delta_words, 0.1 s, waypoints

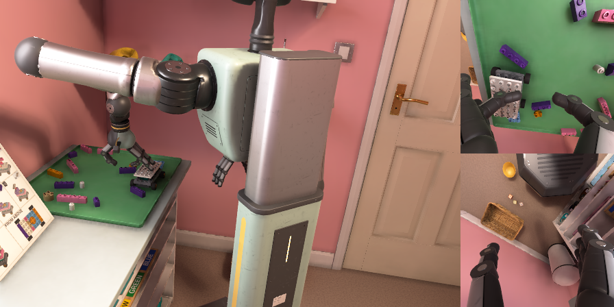R 75 708 1414, 0 100 0, -85 0 -52, 126, tips 0 -75 145, 23 74 147, 0 74 147, -23 74 147. L -320 620 1265, 2 99 14, -100 2 2, 45, tips 0 32 130, 23 -102 129, 0 -31 131, -23 -98 134. Base. Camera 716, 3 39 92, 100 -9 0

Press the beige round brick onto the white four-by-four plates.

R right 1 down 1 L left 50 near 20 ccw 1 close 2t500500500i500499499m500502500r500495495 B500500500
